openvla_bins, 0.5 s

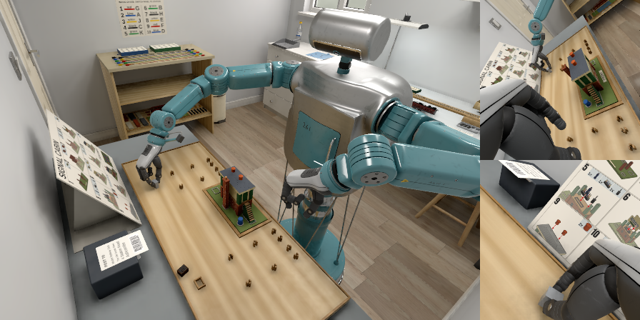R -309 79 954, 11 87 47, -66 42 -62, 1, tips 15 34 124, 16 56 125, 6 44 69. L 135 112 614, -4 81 59, 80 38 -46, 17, tips 15 -25 124, 15 -70 126, 7 -43 74. Base. Camera 680, 4 -81 -59

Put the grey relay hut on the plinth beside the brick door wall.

140 114 118 128 130 129 0 128 128 128 128 128 128 128 128 125 128 128 128 128 128 128 44 128 128 128 128 128 128 128 128 128 128 128 128
